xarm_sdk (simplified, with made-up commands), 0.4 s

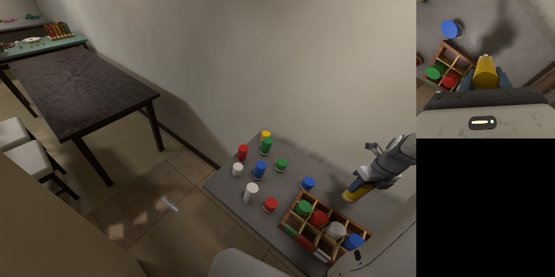R 541 -185 169, 1 0 -100, 45 -89 0, 48. Base. Camera -3 184 773, 64 30 -71, 42 -91 0
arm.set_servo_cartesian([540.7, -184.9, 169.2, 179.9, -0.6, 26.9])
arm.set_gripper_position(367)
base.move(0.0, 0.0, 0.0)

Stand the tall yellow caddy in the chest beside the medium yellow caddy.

arm.set_servo_cartesian([463.4, -243.4, 186.9, 179.8, -0.3, 26.8])
arm.set_gripper_position(307)
